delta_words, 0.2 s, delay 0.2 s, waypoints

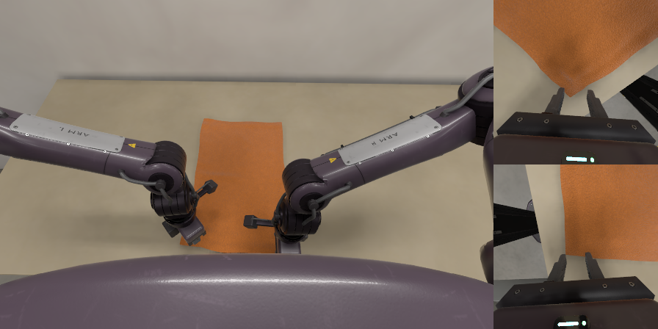R 86 644 130, -6 100 -3, 0 3 100, 36. L -150 638 156, -4 100 -8, 64 -4 -77, 44. Base. Head 0 60. Camera 899, 0 87 50, 100 0 0

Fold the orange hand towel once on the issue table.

R right 6 up 4 away 2 tipaway 1 tipright 1 open 4 L left 3 up 2 near 5 tipaway 1 cw 15 tipright 1 close 1 B500500500 E499500
